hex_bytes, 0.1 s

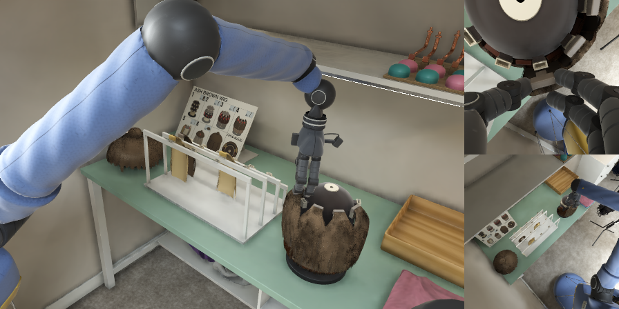R 220 548 853, -6 100 -8, -3 -8 -100, 20, tips 0 -22 176, 15 24 178, -15 17 176. Base. Camera 850, 2 47 88, 100 -5 0

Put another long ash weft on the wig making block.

80D7FC829800800800F76800800800800800800800800800800800800
